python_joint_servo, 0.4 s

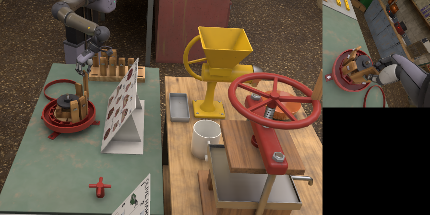R joints 110 84 67 78 -122 -102 111, 373 -589 262, 0 0 -100, -51 -86 0, 10, tips 13 28 105, 20 50 105, 6 50 105, -8 34 54. Torso joints 829. Base. Camera 1346 -1772 1225, -34 72 -60, 88 47 6
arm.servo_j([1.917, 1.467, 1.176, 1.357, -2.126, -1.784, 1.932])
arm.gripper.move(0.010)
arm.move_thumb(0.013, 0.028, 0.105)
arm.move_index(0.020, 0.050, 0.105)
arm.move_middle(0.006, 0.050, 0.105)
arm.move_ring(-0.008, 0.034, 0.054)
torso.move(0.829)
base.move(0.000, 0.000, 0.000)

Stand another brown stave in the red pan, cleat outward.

arm.servo_j([1.859, 1.470, 1.130, 1.332, -2.097, -1.679, 1.955])
arm.gripper.move(0.000)
arm.move_thumb(0.013, 0.031, 0.104)
arm.move_index(0.020, 0.049, 0.105)
arm.move_middle(0.005, 0.050, 0.105)
